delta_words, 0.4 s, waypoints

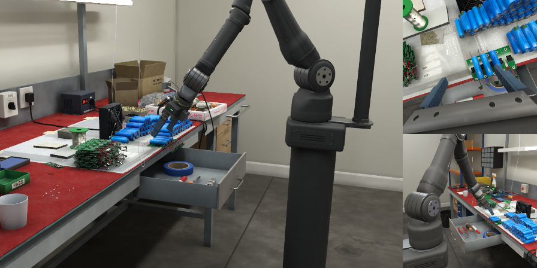R -128 388 1624, -52 83 19, 38 2 92, 110. Camera 568, 1 24 97, 100 -2 0

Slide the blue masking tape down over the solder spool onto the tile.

R right 111 down 62 away 41 tipnear 1 tipright 5
